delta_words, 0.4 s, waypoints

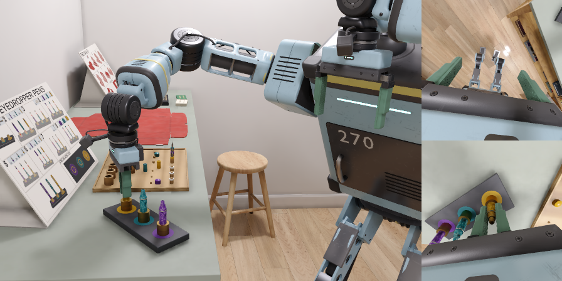R -199 456 948, 0 100 1, -42 0 91, 15. L 259 200 757, 0 100 0, -71 0 71, 110. Base. Camera 526, 1 32 95, 100 -2 0

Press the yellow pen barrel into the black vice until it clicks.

R right 0 tipaway 0 open 11 L right 0 B500500500
